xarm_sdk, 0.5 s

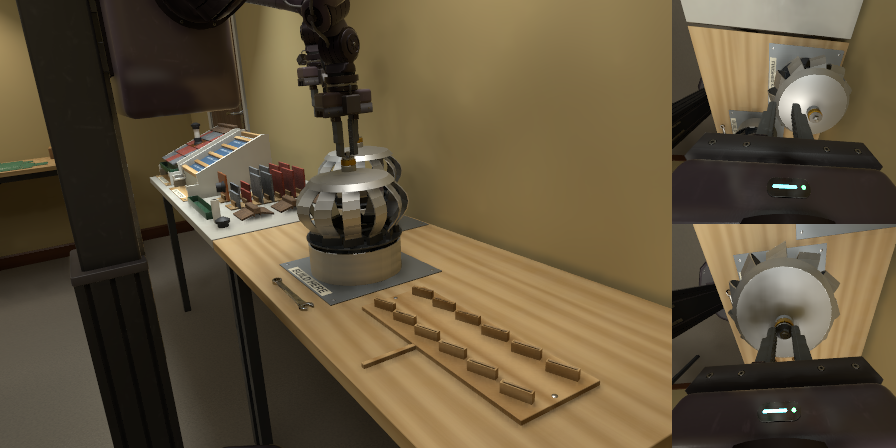R 382 24 1029, 0 1 -100, 100 -2 0, 21. L 495 359 1088, 0 0 -100, 100 0 0, 22. Base. Camera -114 -897 1183, 42 86 -29, 88 -46 -8
right.set_servo_cartesian([382.4, 23.8, 1029.4, 179.7, -0.3, 89.0])
right.set_gripper_position(163)
left.set_servo_cartesian([495.2, 358.8, 1087.9, -179.7, 0.3, 89.8])
left.set_gripper_position(166)
base.move(0.0, 0.0, 0.0)

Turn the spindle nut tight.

right.set_servo_cartesian([382.5, 23.1, 1030.0, 179.5, -0.1, 148.0])
left.set_servo_cartesian([495.8, 358.3, 1088.2, -179.7, 0.2, 89.8])
base.move(0.1, 0.0, 0.0)
